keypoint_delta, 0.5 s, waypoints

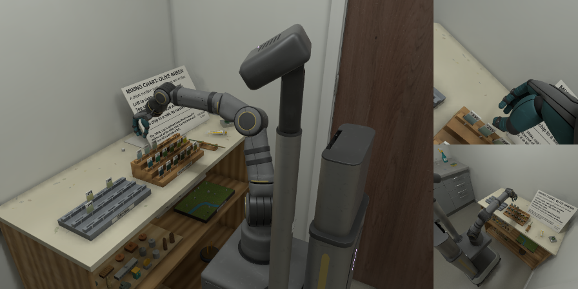R -297 565 1181, -11 99 4, -82 -12 56, 16, tips 12 25 104, 18 54 106, 4 53 105. Base. Camera 1535, -1 46 89, 100 3 0

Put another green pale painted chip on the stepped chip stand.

R406548301508500501499500503t500500500i500501500m500500500
